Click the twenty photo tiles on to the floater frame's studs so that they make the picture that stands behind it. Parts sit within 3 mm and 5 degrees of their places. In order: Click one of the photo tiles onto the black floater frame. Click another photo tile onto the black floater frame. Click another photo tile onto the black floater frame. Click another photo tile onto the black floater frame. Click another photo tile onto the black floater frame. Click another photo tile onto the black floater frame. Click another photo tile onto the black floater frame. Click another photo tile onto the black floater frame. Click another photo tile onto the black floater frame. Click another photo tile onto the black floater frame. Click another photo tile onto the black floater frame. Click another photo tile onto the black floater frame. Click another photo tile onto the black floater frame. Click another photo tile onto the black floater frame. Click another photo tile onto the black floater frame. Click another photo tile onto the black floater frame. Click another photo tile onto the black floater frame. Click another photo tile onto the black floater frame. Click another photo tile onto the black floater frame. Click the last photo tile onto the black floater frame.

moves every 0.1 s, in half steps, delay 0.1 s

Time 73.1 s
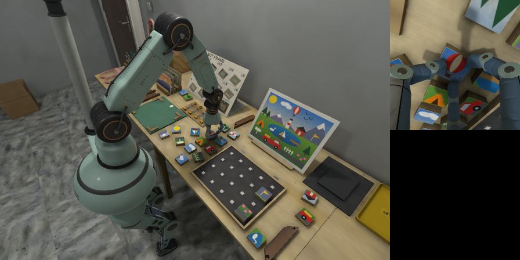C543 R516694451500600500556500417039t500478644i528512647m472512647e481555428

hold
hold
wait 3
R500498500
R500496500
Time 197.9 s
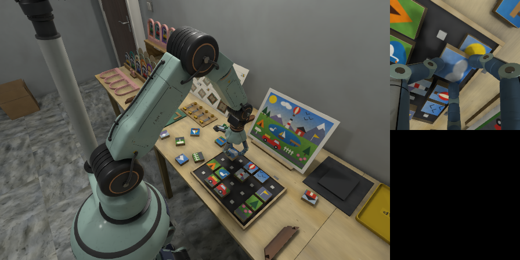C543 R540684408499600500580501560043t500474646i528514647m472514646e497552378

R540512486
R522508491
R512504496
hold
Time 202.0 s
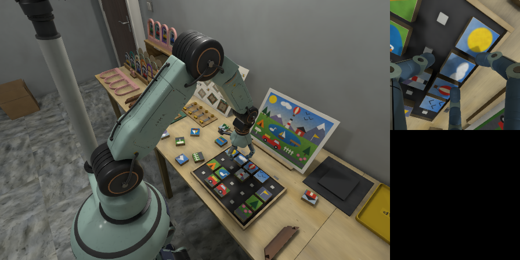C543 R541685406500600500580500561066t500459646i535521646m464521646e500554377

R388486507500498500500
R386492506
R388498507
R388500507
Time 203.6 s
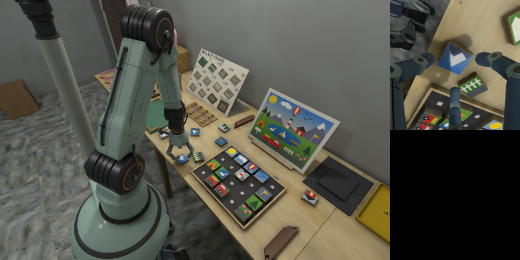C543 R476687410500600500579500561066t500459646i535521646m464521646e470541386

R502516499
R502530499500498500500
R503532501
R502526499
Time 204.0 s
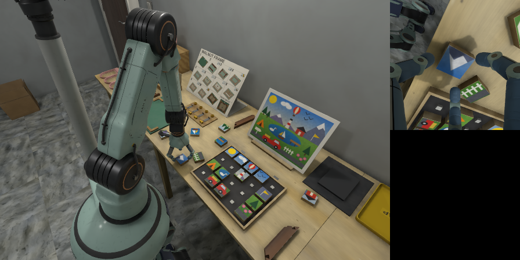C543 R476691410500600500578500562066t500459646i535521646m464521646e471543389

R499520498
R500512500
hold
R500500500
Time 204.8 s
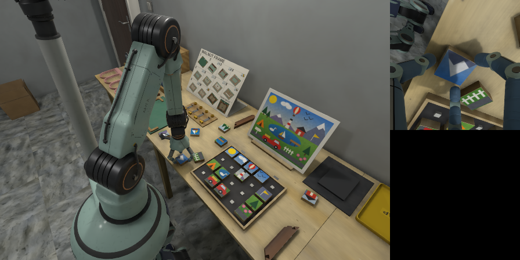C543 R477694410500600500578500562056t500465646i532518647m468518647e473547393

Rt500501500i498499500m502499500
Rt500504499i493496498m507496498
Rt500506498i490495496m510495496
Rt500508498i488494496m512494496
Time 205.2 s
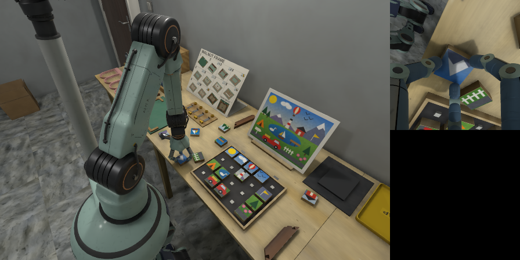C543 R477694410500600500578500562045t500471646i528515647m472515647e473547393

Rt500506498i487494496m513494496
R500500500
hold
R500498500
hold
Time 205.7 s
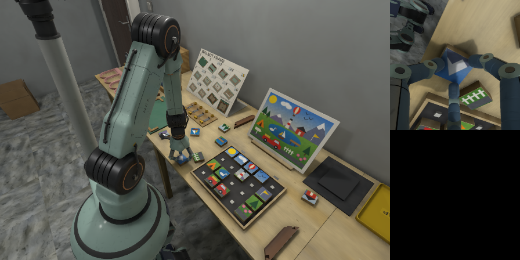C543 R477694410500600500578500562043t500474645i528514647m472514647e473547393

R500492500
R500486500
R500478500
R500470500
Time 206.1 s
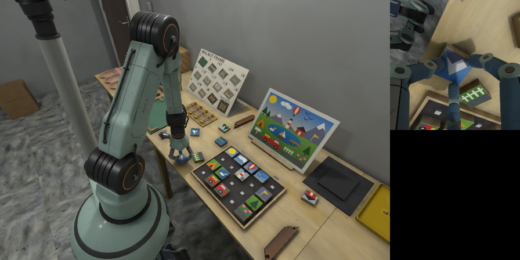C543 R477693410500600500578500562043t500474645i528514647m472514647e472545391

R500470500
R500476500
R500484500
R501492502
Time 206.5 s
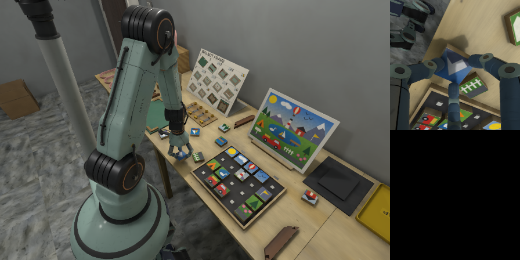C543 R476687410500600500578500562043t500474645i528514647m472514647e470541386

R500496500
hold
R500500500
hold
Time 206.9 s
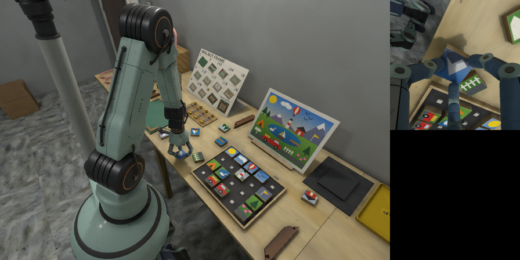C543 R476685410500600500578500562043t500474645i528514647m472514647e469540385

hold
R522496491500490500500
R547494482500480500500
R572490473500468500500
R592488465500458500500
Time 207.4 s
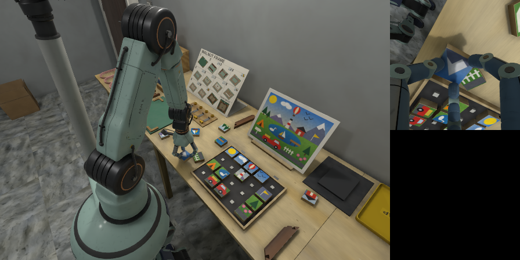C543 R483685407500600500572500570043t500474645i528514647m472514647e472540383

R610488455499450498500
R620490452499446498500
R625494450499444498500
R627498449499444498500
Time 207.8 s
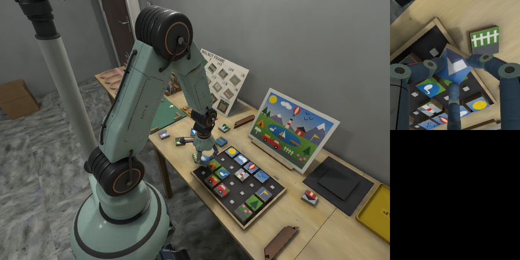C543 R507682398499600501541500591043t500474645i528514647m472514647e481540375

R627498449499444498500
R627500449498442496500
R627502449498442496500
R625504450497442499500
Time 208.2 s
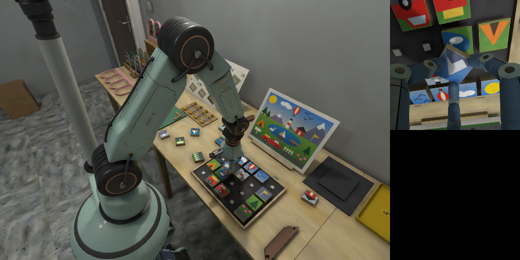C543 R534682386499600501500499600043t500474645i528514647m472514647e493544367

R625508450497442499500
R621512451498446496500
R613516456498450496500
R596516463499456498500
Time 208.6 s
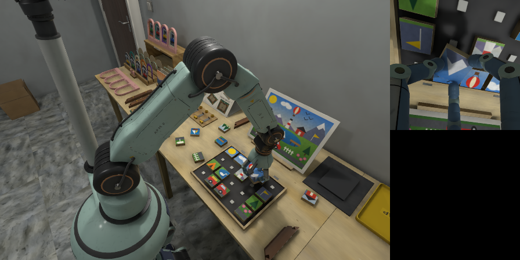C543 R561684375499600500460499591043t500474645i528514647m472514647e506553362

R571512471499466498500
R549508481499478498500
R528506489499486498500
R513504495
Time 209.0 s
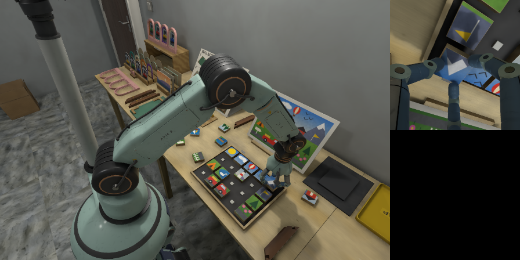C543 R575686370499600500440500580043t500474645i528514647m472514647e515562358

R504502498501498497500
R500500500
R500498500500500500500
hold
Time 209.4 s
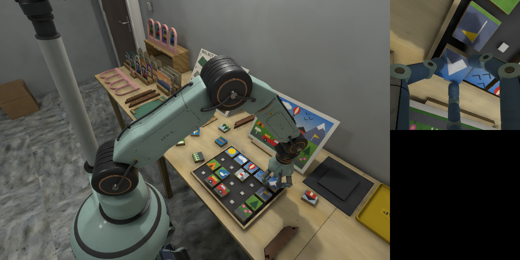C543 R576687369500600500439500579043t500474645i528514647m472514647e515563358

hold
R499510503
R499518503
R499518503
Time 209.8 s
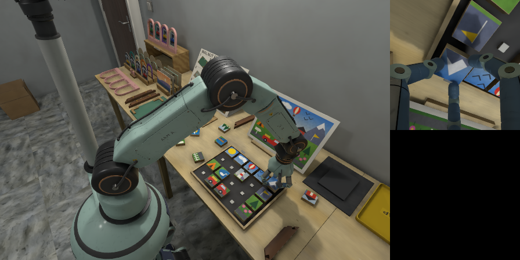C543 R575688369500600500439500579043t500474645i528514647m472514647e516563358

R500514500
R499512498
R500512500
R500516500
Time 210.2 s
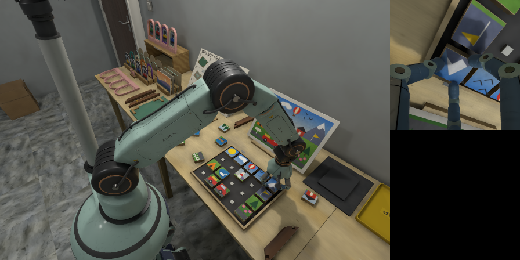C543 R575691369500600500439500579043t500474645i528514647m472514647e517565358

R500518500
R500522500
R500528500
hold
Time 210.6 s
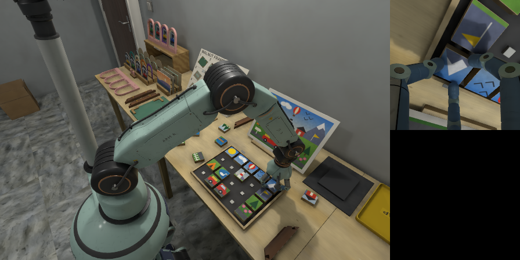C543 R575692369500600500439500579043t500474645i528513646m472513646e518566358

hold
R500516500
R500506500
R500500500
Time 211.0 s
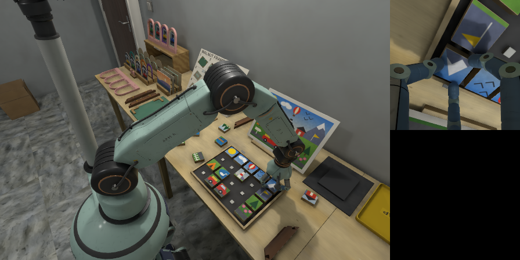C543 R575692369500600500439500579043t500474645i528513646m472513646e518566358

R501496502
hold
R500496500
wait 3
Rt500501499i492499497m508499497
Rt500492501i501504499m499504499
Rt500486501i507507500m493507500
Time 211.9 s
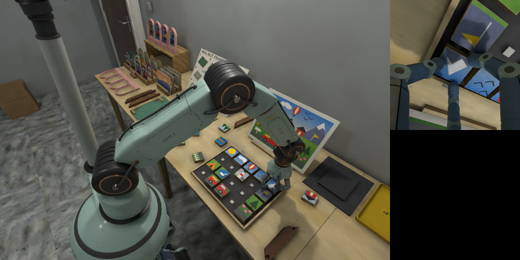C543 R575692369500600500439500579043t500474645i528513647m472513647e517566358

Rt500486501i508508500m492508500
Rt500492501
R500500500i503502500
Ri502501500m499500500
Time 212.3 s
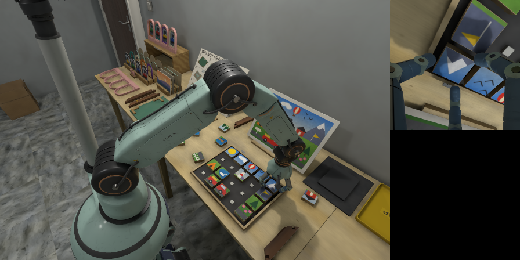C543 R576691370500600500439500579063t500460646i534520646m466520646e517566358

hold
R500498500
R500492500
R500480500
R495472503500502500500
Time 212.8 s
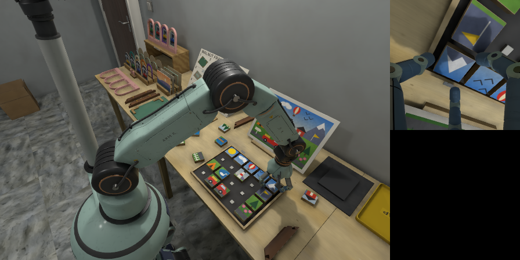C543 R576690370500600500439500579066t500459647i536520646m465520646e517565358

R468478521500512500500
R437486543500524500500
R412488560500534500500
R400488567501540502500
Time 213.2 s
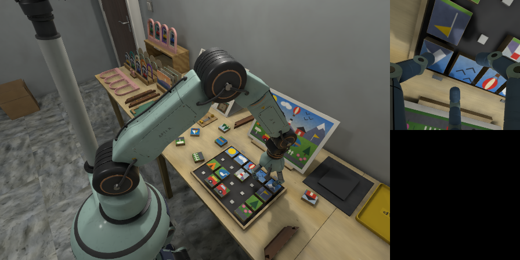C543 R566686376500600500449500586066t500459647i536520646m465520646e512559361

R394488570501542502500
R393490571501542502500
R393492571501542502500
R393496571501542502500
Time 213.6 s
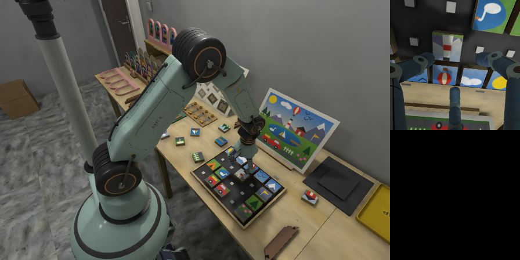C543 R543683391501600500478500598066t500459647i536520646m465520646e500550368

R393498572501542502500
R392498573501542502500
R390500574501542502500
R392500573501542502500
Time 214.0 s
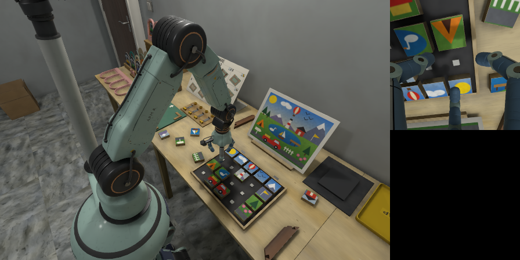C543 R520683407501600500510500600066t500459647i536520646m465520646e489545377

R393500571502542504500
R394500570502542504500
R392502573501544502500
R392502573501542502500
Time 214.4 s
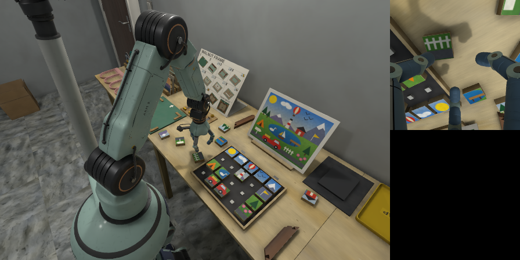C543 R497683423500600499541500591066t500459647i536520646m465520646e478544385

R392504573501542502500
R392506573501542502500
R393510571502542504500
R393512571502542504500
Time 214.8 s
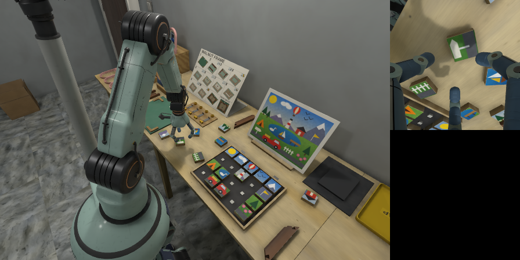C543 R474683438501600499567500574066t500459647i536520646m465520646e466545395

R403512565501538502500
R419512557501532502500
R437510543501526502500
R457506530501518502500
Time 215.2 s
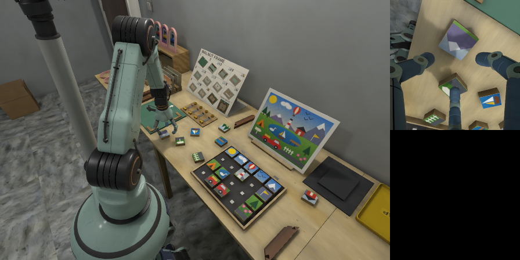C543 R454686452500600499584500554066t500459647i536520646m465520646e456550404

R475502518503510501500
R489502508
hold
hold
